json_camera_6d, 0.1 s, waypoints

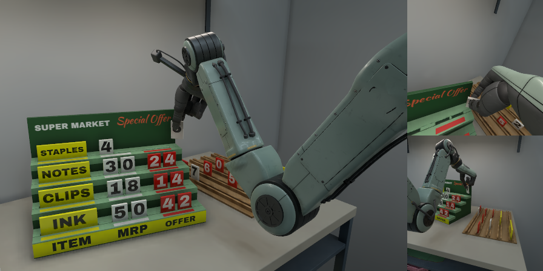R -70 -35 892, -39 82 43, 30 -32 90, 0, tips 19 47 148, 22 67 150, 8 54 76, -14 52 68. Base. Camera 416, 3 -96 -27
{"arm": {"position": [-0.070, -0.035, 0.892], "rotation": [-0.871, -0.476, 0.122, 0.303, -0.324, 0.896], "gripper": 0.000, "thumb": [0.019, 0.047, 0.148], "index": [0.022, 0.067, 0.150], "middle": [0.008, 0.054, 0.076], "ring": [-0.014, 0.052, 0.068]}, "base": [0.000, 0.000, 0.000]}

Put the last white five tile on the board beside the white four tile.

{"arm": {"position": [-0.104, -0.032, 0.870], "rotation": [-0.897, -0.442, -0.029, 0.152, -0.369, 0.917], "gripper": 0.000, "thumb": [0.021, 0.060, 0.144], "index": [0.024, 0.053, 0.145], "middle": [0.008, 0.053, 0.076], "ring": [-0.014, 0.052, 0.068]}, "base": [0.000, 0.000, 0.000]}
